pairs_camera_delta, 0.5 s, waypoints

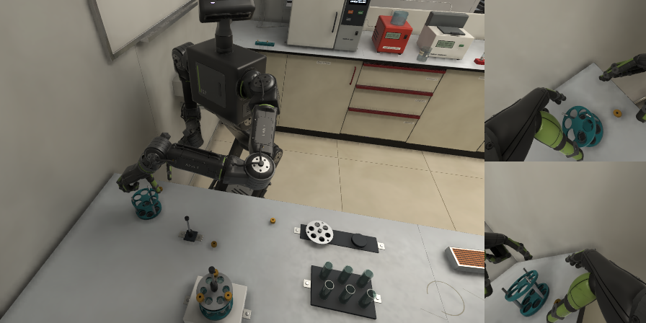R -345 51 1059, -20 89 -41, -98 -22 -1, 96, tips 15 -12 123, 21 106 124, 4 106 125, -13 107 122, -28 104 102. L -347 94 922, -2 74 67, 99 9 -7, 96, tips 15 11 123, 24 -104 125, 6 -104 125, -10 -41 66, -22 -39 59. Base. Camera 824, 1 -73 -69

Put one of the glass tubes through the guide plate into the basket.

R: position x=+0 y=+0 z=+0 rotation rx=+0.0 ry=-0.3 rz=-0.2 | L: position x=+0 y=-3 z=-2 rotation rx=+0.4 ry=-0.1 rz=+0.2 grip=-7 thumb thumb_x=+0 thumb_y=+0 thumb_z=+0 index index_x=-4 index_y=-1 index_z=+0 middle middle_x=-1 middle_y=+32 middle_z=-6 ring ring_x=+0 ring_y=+0 ring_z=+0 little little_x=+0 little_y=+0 little_z=-1 | base forward=+0 left=+0 turn_left=+0.0
